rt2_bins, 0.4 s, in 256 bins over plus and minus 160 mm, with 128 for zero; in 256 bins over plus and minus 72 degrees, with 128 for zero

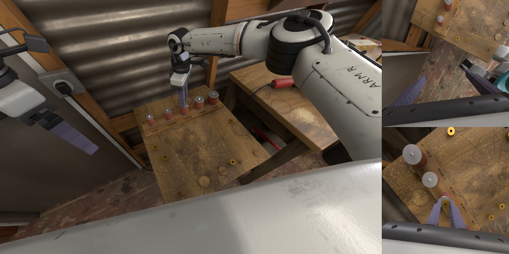R 585 -73 847, 0 0 -100, -89 45 0, 24. L 370 250 989, 0 0 -100, -64 -77 0, 128. Base. Head -12 55. Camera 140 -15 1276, 56 -12 -82, -21 -98 0

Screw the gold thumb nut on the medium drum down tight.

0 128 128 128 128 128 123 187 128 128 128 128 128 128 0 128 128 128 128 128
